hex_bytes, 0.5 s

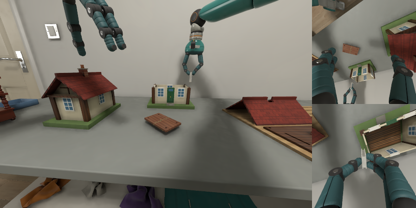R 189 10 583, -3 100 2, -93 -3 36, 6, tips 0 -12 145, 12 11 146, -12 12 146. L -137 -51 262, 14 97 21, -82 0 57, 126, tips 0 75 145, 12 -74 147, -12 -74 147. Base. Head -46 18. Camera 187, 0 31 95, 100 0 0

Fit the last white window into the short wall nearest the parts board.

83685E81D7E3816689FFF800800800800800800800800800800800800800800800000800800800800800800800800800806800801800800
